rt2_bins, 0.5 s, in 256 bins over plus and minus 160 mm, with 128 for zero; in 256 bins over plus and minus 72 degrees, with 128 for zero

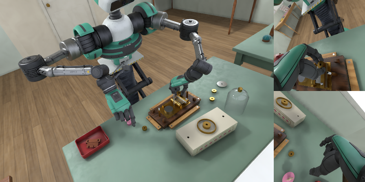R 517 -269 149, 0 0 -100, 100 0 0, 54, tips 15 0 125, 15 94 125, 6 43 74, -10 40 66, -22 39 60. L 492 57 64, -1 -1 -100, 91 41 -1, 15, tips 17 -31 124, 24 -61 125, 6 -60 125, -10 -42 56, -22 -42 51. Base. Camera 966 -426 674, -68 35 -64, 56 81 -16

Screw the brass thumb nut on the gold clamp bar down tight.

0 128 128 128 128 128 128 111 128 128 128 128 128 128 128 128 128 128 128 128 128 128 128 128 128 128 129 127 134 205 129 152 137 130 114 132 128 117 133 128 128 128 128 128 128 128 128 128
